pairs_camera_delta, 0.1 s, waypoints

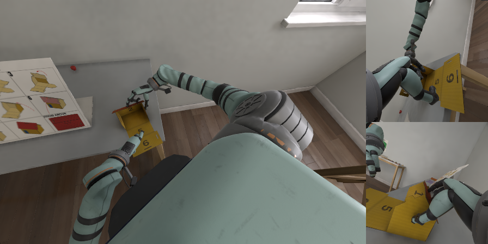R -219 -74 581, -36 85 39, -80 -6 -60, 49, tips 12 -3 104, 13 81 104, 5 37 63. L -193 84 520, -17 3 98, -45 89 -11, 28, tips 14 -11 90, 13 -68 91, 5 -36 62. Base. Camera 583, 9 -45 -89

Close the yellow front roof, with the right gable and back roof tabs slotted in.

R: position x=+1 y=+2 z=+3 rotation rx=+0.5 ry=-0.2 rz=-0.1 grip=-15 thumb thumb_x=-1 thumb_y=+0 thumb_z=+0 index index_x=+0 index_y=-9 index_z=+1 middle middle_x=+0 middle_y=+0 middle_z=-1 | L: position x=+8 y=+15 z=+11 rotation rx=-0.4 ry=+1.8 rz=-4.1 grip=-1 thumb thumb_x=+0 thumb_y=+0 thumb_z=+0 index index_x=+0 index_y=+0 index_z=+0 middle middle_x=+0 middle_y=+0 middle_z=-1 | base forward=+0 left=+0 turn_left=-0.1
